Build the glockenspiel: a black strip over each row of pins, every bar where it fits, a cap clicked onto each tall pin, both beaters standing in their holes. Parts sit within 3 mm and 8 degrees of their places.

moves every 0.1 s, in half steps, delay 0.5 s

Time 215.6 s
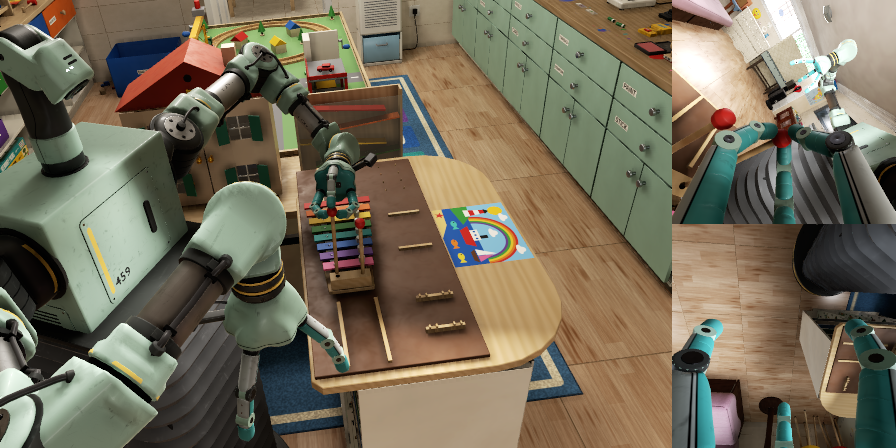C536 R472642364500600500535500594142t500418647i571541647m429541647e430602311 L486662482493500400500400500015t500514646i515491646m486492646e442619570

hold
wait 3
L499498497
L500500496
L500504496
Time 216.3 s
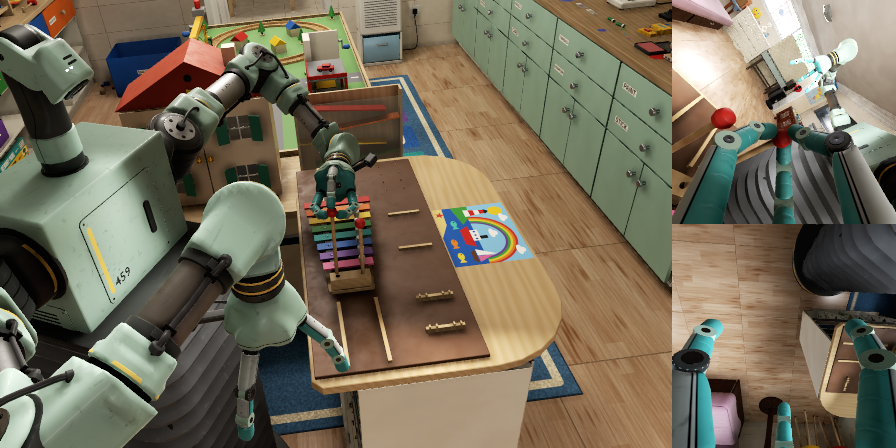C536 R472642364500600500535500594142t500418647i571541647m429541647e430602311 L486662481493500400500400500015t500514646i515491646m486492646e442620570

L499508497
L498510499
L498512499
L497512498
L497512498
L497510498
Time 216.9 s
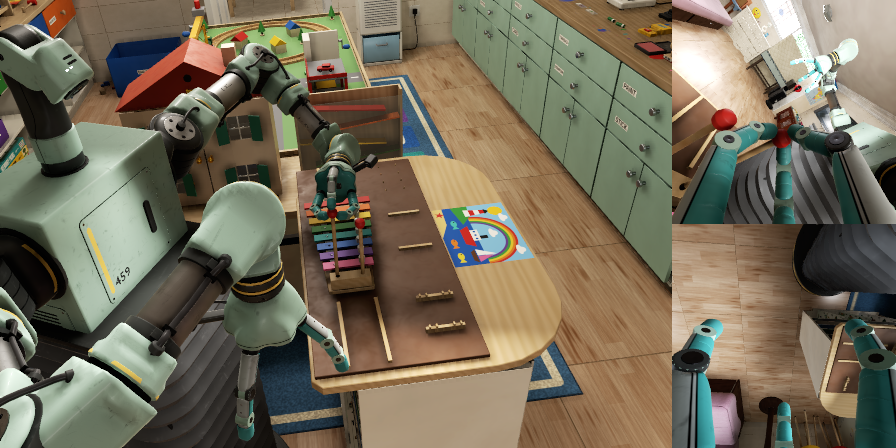C536 R472642364500600500535500594142t500418647i571541647m429541647e430602311 L487662481493500400500400500015t500514646i515491646m486492646e443620570

L497510498
L497510498499500497500
L497512498
L498512499499500497500
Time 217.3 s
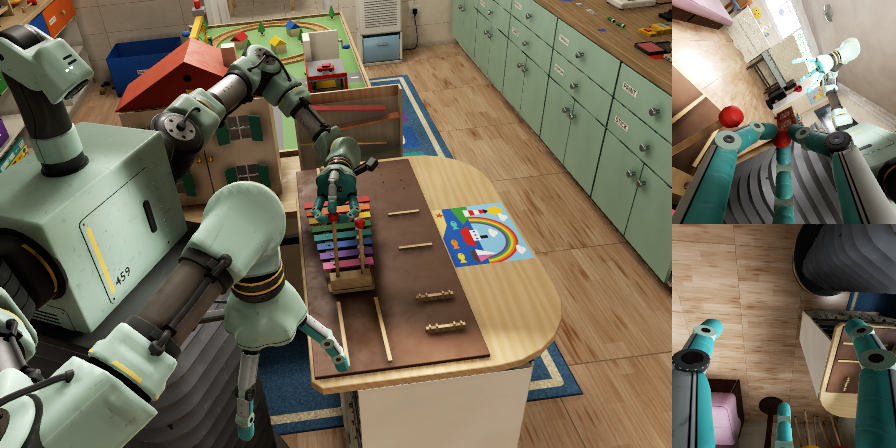C536 R472642364500600500535500594142t500418647i571541647m429541647e430602311 L487664481493500400500400500015t500514646i515491646m486492646e444621570

L498512499498500496500
L497512498
L497512498
L497508498499500497500
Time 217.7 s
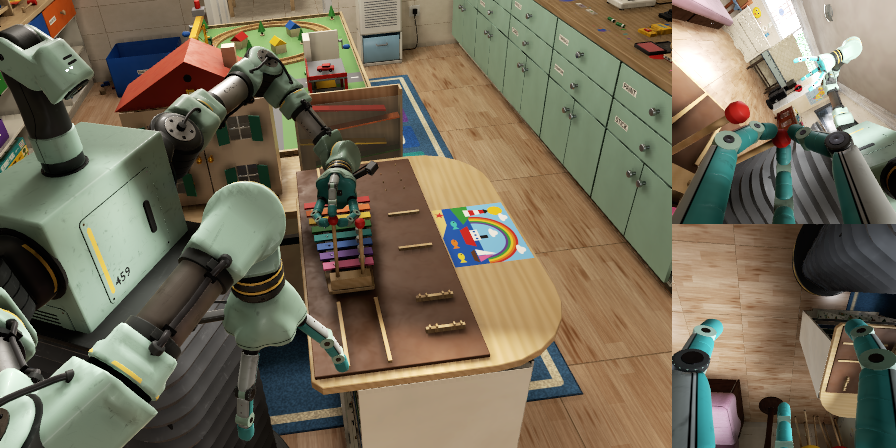C536 R472642364500600500535500594142t500418647i571541647m429541647e430602311 L487666481493500400500400500015t500514646i515491646m486492646e444622569

hold
hold
hold
L498502499t500488493i483509490m518509489
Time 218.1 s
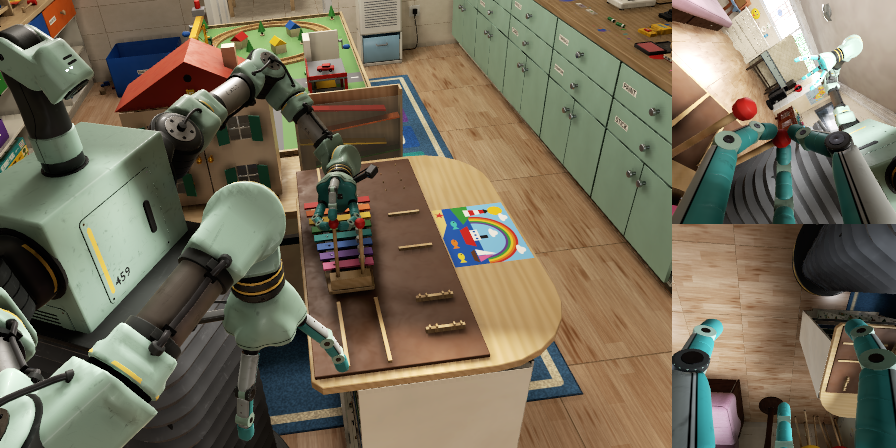C536 R472642364500600500535500594142t500418647i571541647m429541647e430602311 L487669481493499400498400501015t500514646i515491646m486492646e446623569

L498506499t500495497i492504496m508504496
Lt500501500i501500500m499500500
Lt500501500i502499500m499499500
Lt500502500i502498500m498498500
Lt500502500i503497500m497497500
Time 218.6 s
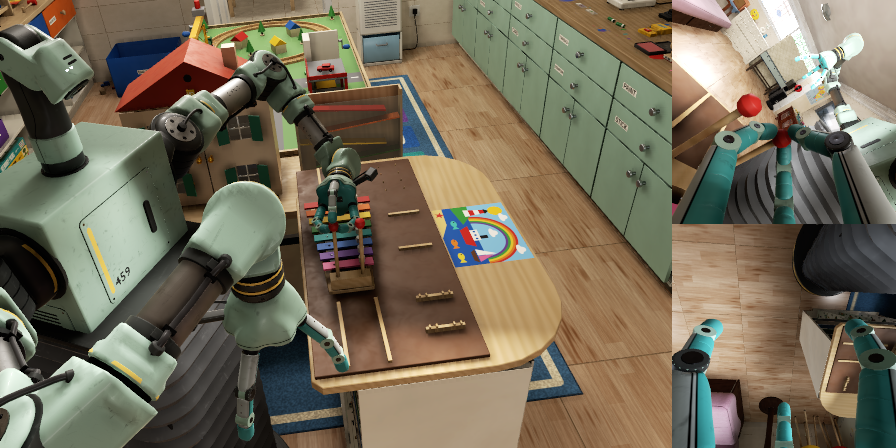C536 R472642364500600500535500594142t500418647i571541647m429541647e430602311 L486670481493499400497400502015t500514646i515491646m486492646e446624569

Lt500508499i506496500m494496500
Lt500508499i504498500
hold
Lt500501500
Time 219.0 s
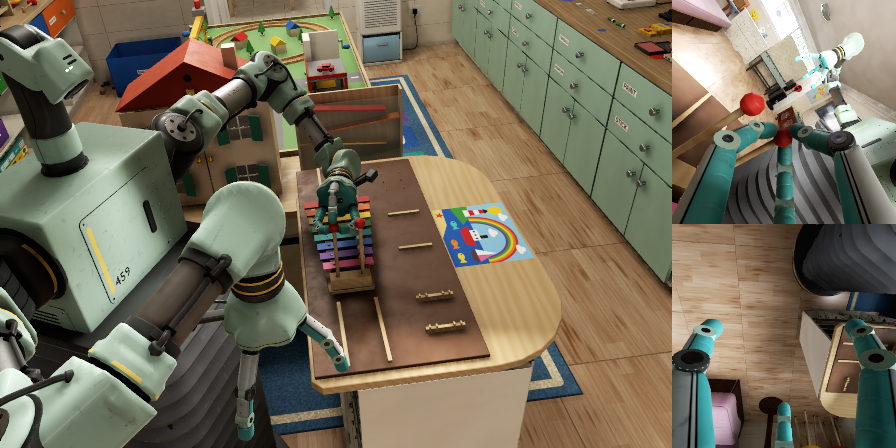C536 R472642364500600500535500594142t500418647i571541647m429541647e430602311 L487671481493498400497400502019t500517647i516491646m484492647e447624568

hold
hold
hold
hold
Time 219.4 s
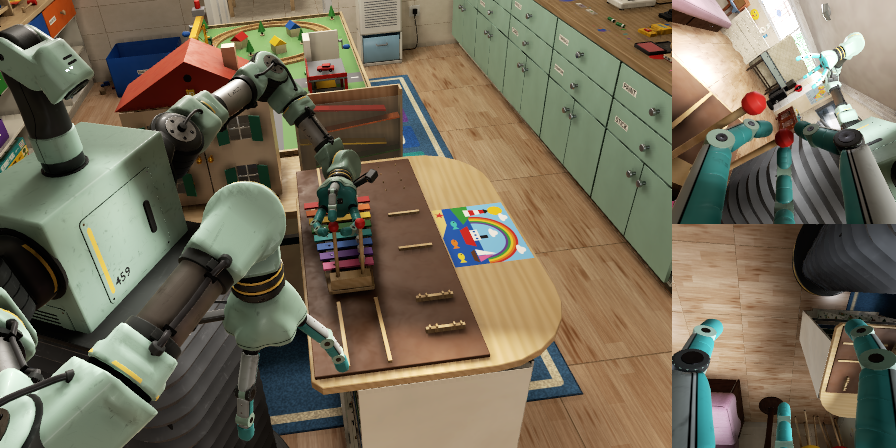C536 R472642364500600500535500594142t500418647i571541647m429541647e430602311 L487671481493499400497400502031t500524646i521488646m480489647e447624568

hold
L498496508
L497494517
L499492534
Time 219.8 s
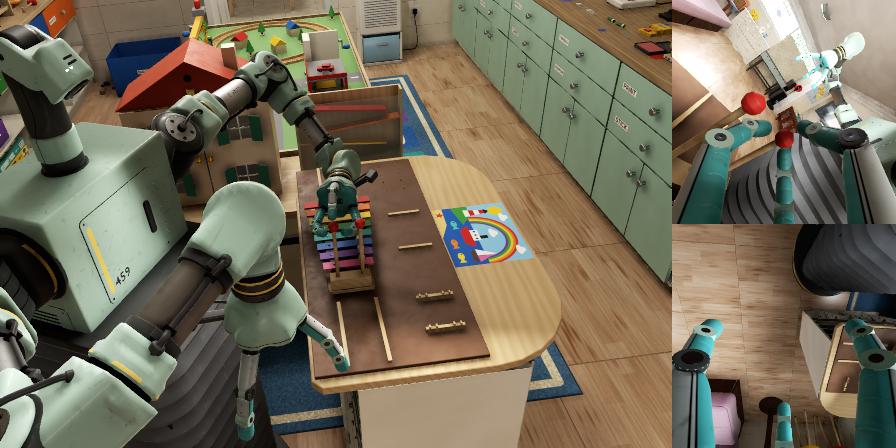C536 R472642364500600500535500594142t500418647i571541647m429541647e430602311 L487671481493499400497400502034t500525646i521488646m478488647e447624568

L499490546
L502478549
Re502500501 L501464547e473484510
L500440537
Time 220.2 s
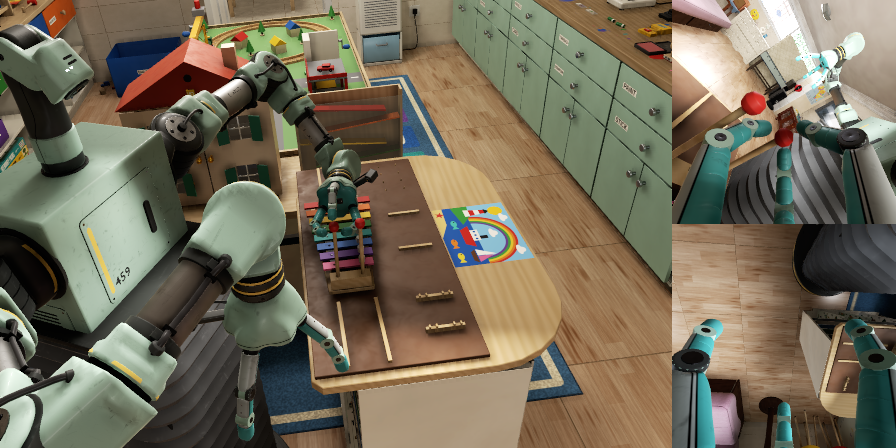C536 R472642364500600500535500594142t500418647i571541647m429541647e430602311 L487671481493499400497400502033t500525646i521488646m478488647e447624568

L498416527
L498392520
L499372518
L497360517
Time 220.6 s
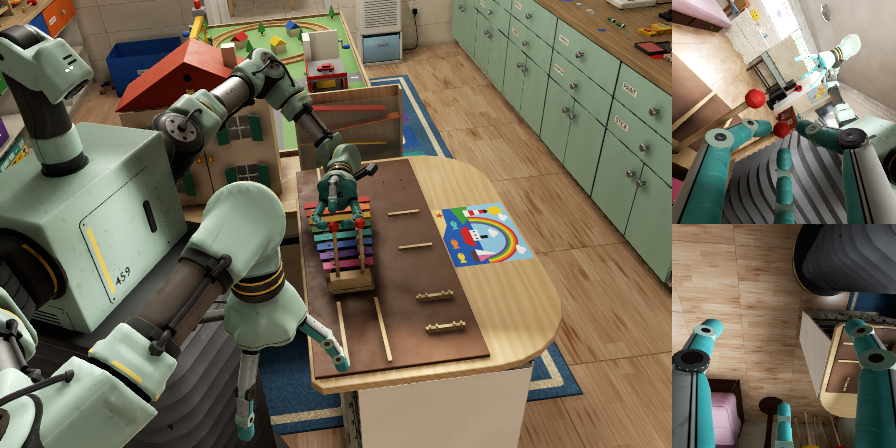C536 R472642364500600500535500594142t500418647i571541647m429541647e430602311 L487670487493499400497400502033t500525646i521488646m478488647e445622569

L499356518
L497358517
L497366517
L496388514
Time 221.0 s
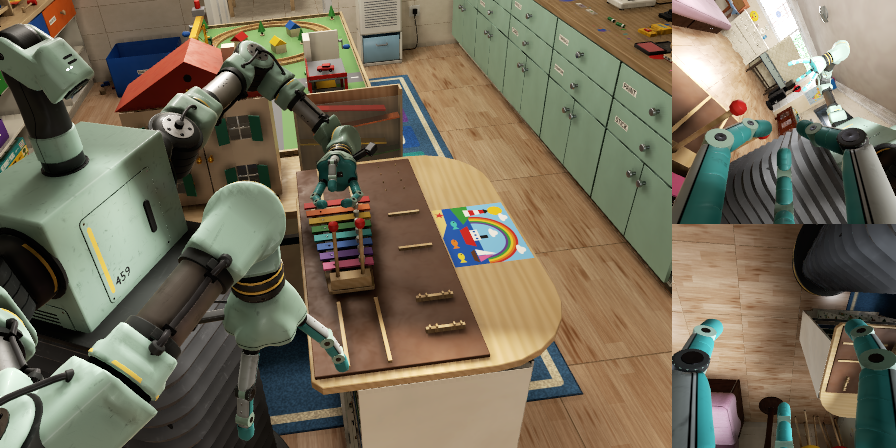C536 R472642364500600500535500594142t500418647i571541647m429541647e430602311 L487659492493499400497400501033t500525646i521488646m478488647e438618571

L496414511
L496446507
L496470502
hold
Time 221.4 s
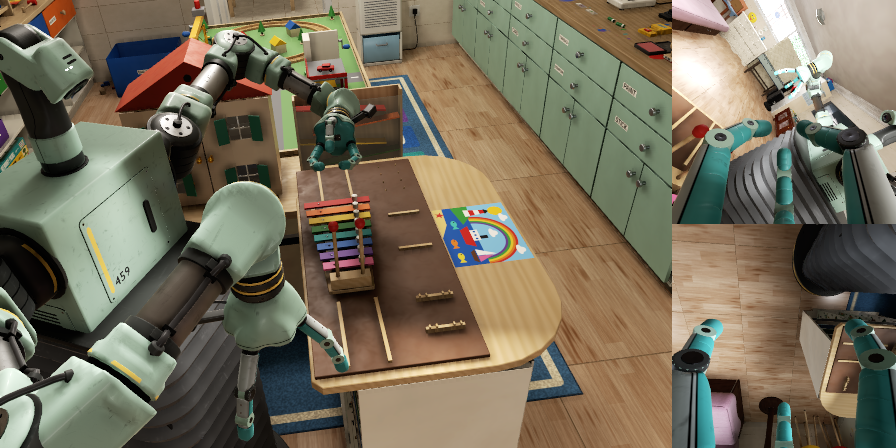C536 R472642364500600500535500594142t500418647i571541647m429541647e430602311 L488638495493499400497400501033t500525646i521488646m478488647e429611573

hold
hold
hold
hold
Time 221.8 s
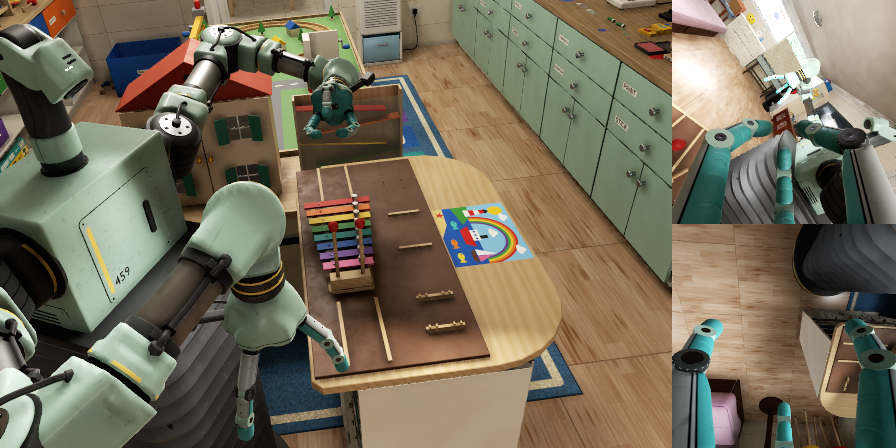C536 R472642364500600500535500594142t500418647i571541647m429541647e430602311 L487623497493499400497400501033t500525646i521488646m478488647e424608573

hold
hold
hold
hold
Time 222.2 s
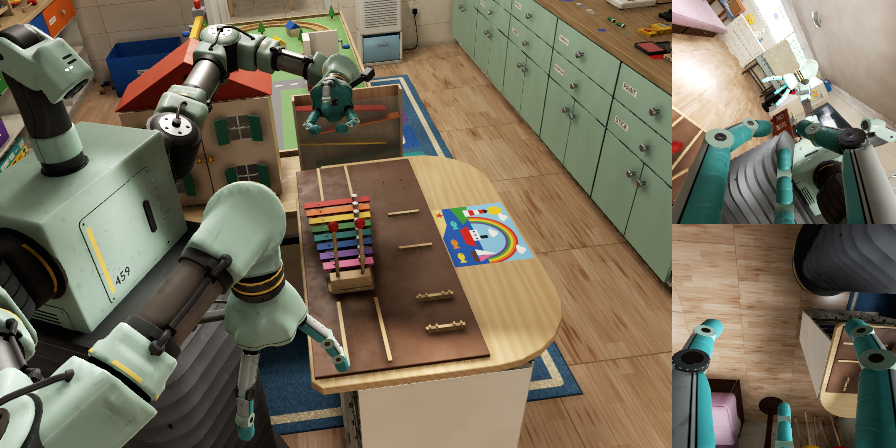C536 R472642364500600500535500594142t500418647i571541647m429541647e430602311 L487622497493499400497400501033t500525646i521488646m478488647e424608573

hold
hold
hold
hold
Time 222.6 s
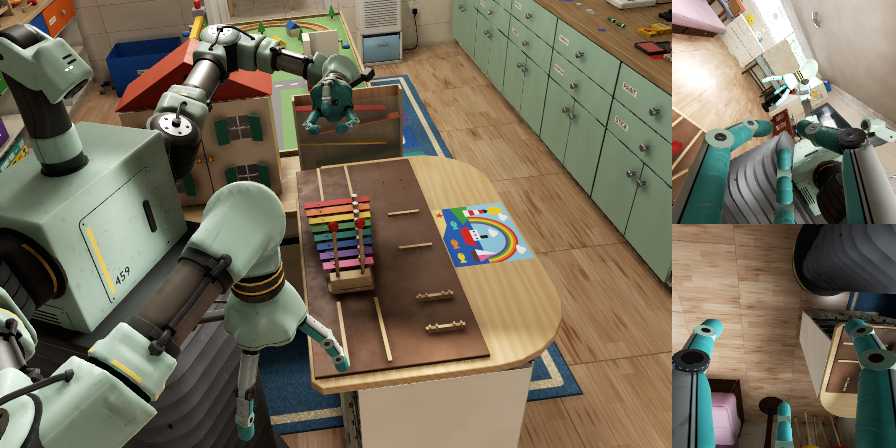C536 R472642364500600500535500594142t500418647i571541647m429541647e430602311 L487622497493499400497400502033t500525646i521488646m478488647e424608573

hold
